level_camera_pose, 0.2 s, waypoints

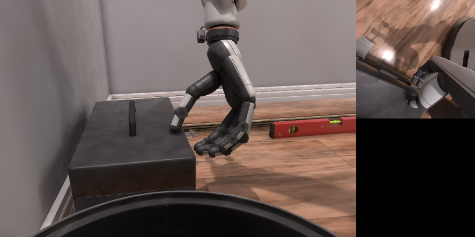R 27 236 564, -63 69 -35, 76 63 -12, 43, tips 21 24 178, 32 88 180, 4 90 183, -18 106 173, -39 108 155. Camera 405, -1 33 94, 100 3 0
R507559391437569465576563488043t500500500i500500500m500500500r500500500l500500500

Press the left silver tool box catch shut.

R513555397431565468572567482052t497494500i500504500m500505501r500502500l500502500
